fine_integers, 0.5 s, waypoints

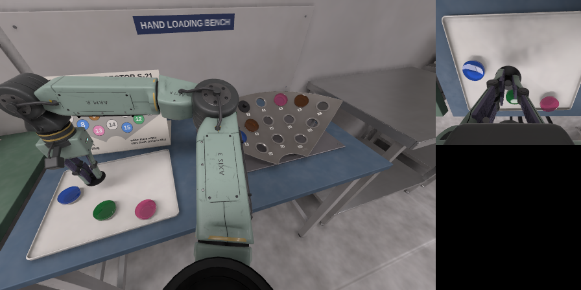R 546 371 942, 1 1 -100, 29 -96 -1, 14. Base. Head 0 42. Camera 239 1 1336, 74 0 -67, 0 -100 0
54597,37102,94231,-30994,-4512,-197,1360,0,0,0,18,7385

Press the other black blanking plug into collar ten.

60164,23780,103509,-30787,-2866,-1462,18,0,-5,-2,25,7383
